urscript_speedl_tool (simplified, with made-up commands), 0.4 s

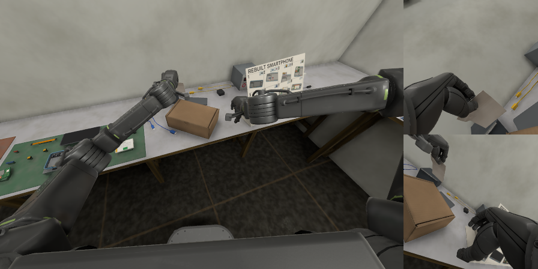R 132 367 400, -2 97 26, -5 -26 96, 49, tips 13 9 105, 17 71 105, 4 71 105, -10 72 102, -23 73 92. L -119 338 580, 0 74 67, -1 67 -74, 0, tips 13 -34 103, 17 -44 105, 3 -45 104, -11 -43 102, -23 -43 92. Base. Camera 539, 0 78 63, 100 0 0

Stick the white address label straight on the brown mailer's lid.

right: speedl(in_tool([0.000, 0.000, 0.000, 0.00, 0.00, 0.00]), a=5)
right: rq_move(98)
right: set_thumb([0.000, 0.000, 0.000])
right: set_index([0.000, 0.000, 0.000])
right: set_middle([0.000, 0.000, 0.000])
right: set_ring([0.000, 0.000, 0.000])
right: set_little([0.000, 0.000, 0.000])
left: speedl(in_tool([0.147, 0.084, -0.052, 0.00, 0.44, 0.47]), a=5)
left: rq_move(255)
left: set_thumb([0.000, 0.000, 0.000])
left: set_index([0.000, 0.002, -0.001])
left: set_middle([0.000, 0.000, 0.000])
left: set_ring([0.000, 0.000, 0.000])
left: set_little([0.000, 0.000, 0.000])
set_base([0.000, 0.000, 0.000])
